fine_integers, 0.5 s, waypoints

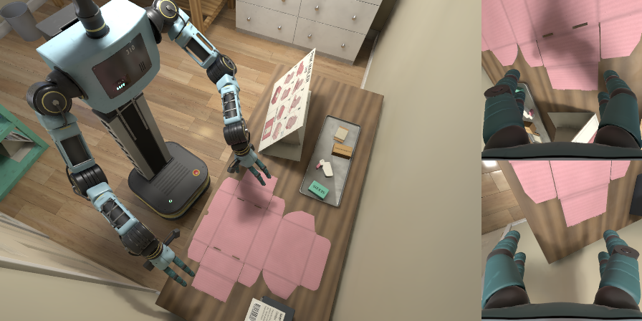R 589 -367 115, 38 -1 -93, 93 -1 38, 112, tips 19 -66 131, 19 66 131, -19 66 131, -19 -66 131. L 594 70 113, 37 0 -93, -93 1 -37, 112, tips 19 66 131, 19 -66 131, -19 -66 131, -19 66 131. Base. Camera 833 -335 1113, -27 37 -89, 80 60 0
58896,-36728,11474,20213,19910,3824,11170,1858,-6599,13110,1857,6599,13110,-1857,6599,13109,-1857,-6590,13113,59354,7006,11329,-20015,20256,-3873,11170,1858,6608,13106,1857,-6602,13107,-1857,-6600,13108,-1857,6609,13105,0,0,0

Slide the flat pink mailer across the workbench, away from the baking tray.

58889,-36769,11479,20213,19911,3816,11170,1858,-6583,13116,1857,6567,13123,-1857,6567,13123,-1857,-6567,13122,59347,6978,11338,-20018,20254,-3868,11170,1858,6608,13106,1857,-6606,13105,-1857,-6607,13105,-1857,6610,13103,11011,-6183,1620
